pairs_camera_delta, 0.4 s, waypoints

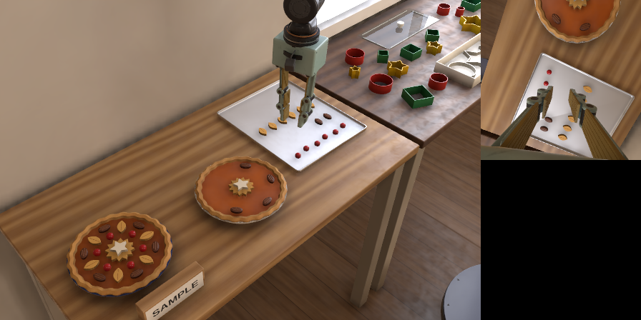R 150 -128 1469, -1 75 67, -85 -36 39, 43. Camera 998, -1 -74 -67

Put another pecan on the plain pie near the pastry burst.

position x=+81 y=-39 z=+78 rotation rx=+0.4 ry=+11.4 rz=+9.3 grip=-1
